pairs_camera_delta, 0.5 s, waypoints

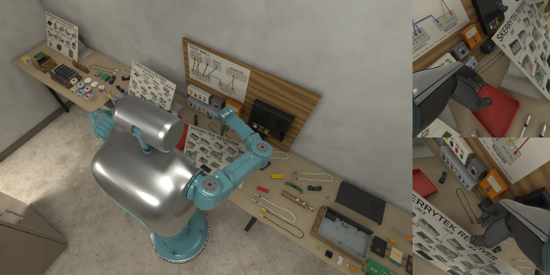R 101 -33 1365, -13 75 65, 39 -56 73, 33, tips 15 23 125, 21 71 126, 4 71 125. L -198 -74 1505, 13 71 69, -87 42 -27, 32, tips 15 -24 124, 21 -70 126, 4 -70 125. Base. Camera 1418, 1 -54 -84

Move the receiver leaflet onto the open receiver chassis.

R: position x=-14 y=+50 z=+28 rotation rx=-0.1 ry=+0.0 rz=+0.0 grip=-12 thumb thumb_x=+0 thumb_y=+7 thumb_z=-1 index index_x=+0 index_y=-6 index_z=+0 middle middle_x=+0 middle_y=-5 middle_z=+1 | L: position x=+0 y=+0 z=+0 grip=-1 thumb thumb_x=+0 thumb_y=+0 thumb_z=+0 index index_x=+0 index_y=-1 index_z=+0 middle middle_x=+0 middle_y=+0 middle_z=+0 | base forward=+0 left=+0 turn_left=+0.0
